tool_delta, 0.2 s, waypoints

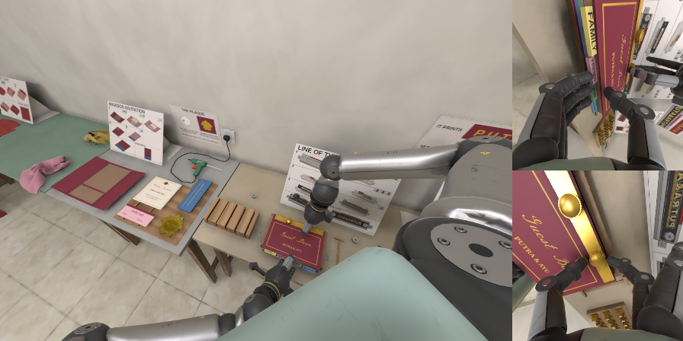R 212 674 336, 0 100 0, 64 0 77, 29, tips 0 -24 145, 23 103 129, 0 22 147, -23 102 129. L 116 690 204, 49 58 65, 36 -81 46, 16, tips 0 18 144, 23 -16 146, 0 -16 147, -23 -16 146. Base. Head -26 46. Camera 757, 0 72 69, 100 0 0

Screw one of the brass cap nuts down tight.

R501500499500500504490t500505500i500499500m500495500r500500500 L500500499500500500501t500501500i500505499m500499500r500500500 B499500500 E501500
